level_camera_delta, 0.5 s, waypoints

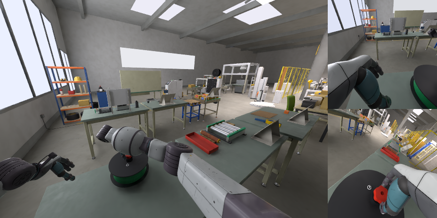R -252 556 657, 1 100 2, 85 -2 53, 26, tips 8 25 151, 25 88 154, 9 56 79. L -515 515 470, 36 87 33, 67 0 -74, 75, tips 22 -11 153, 29 -106 154, 6 -106 155. Base. Camera 740, 0 30 95, 100 0 0

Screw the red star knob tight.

R499500501500503500502t500499500i500501500m500500500 L500500500500500500501t500500500i500500500m500500500 B500500500
